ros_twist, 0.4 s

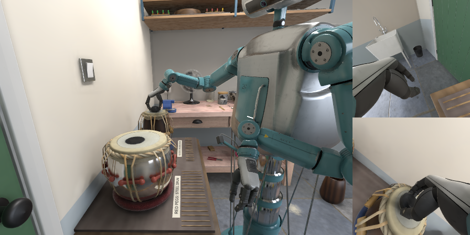R 507 -416 296, 1 0 -100, 98 -21 1, 42, tips 16 18 124, 21 75 125, 5 74 125. L 271 239 139, 34 0 -94, 0 -100 0, 11, tips 15 -29 125, 15 -65 126, 6 -44 74. Base. Camera 482 638 526, -10 -96 -27, -99 11 -3

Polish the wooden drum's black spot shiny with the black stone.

right_twist: {linear: {x: 0.071, y: -0.058, z: 0.000}, angular: {x: 0.00, y: 0.00, z: 0.00}}
right_gripper: {position: 0.026}
right_thumb: {thumb_x: -0.003, thumb_y: -0.001, thumb_z: -0.002}
right_index: {index_x: 0.000, index_y: 0.000, index_z: 0.000}
right_middle: {middle_x: 0.000, middle_y: 0.000, middle_z: 0.000}
left_twist: {linear: {x: 0.000, y: 0.000, z: 0.000}, angular: {x: 0.00, y: 0.00, z: 0.00}}
left_gripper: {position: 0.010}
left_thumb: {thumb_x: 0.000, thumb_y: 0.000, thumb_z: 0.000}
left_index: {index_x: 0.000, index_y: 0.000, index_z: 0.000}
left_middle: {middle_x: 0.000, middle_y: 0.000, middle_z: 0.000}
cmd_vel: {linear: {x: 0.000, y: 0.000}, angular: {z: 0.000}}
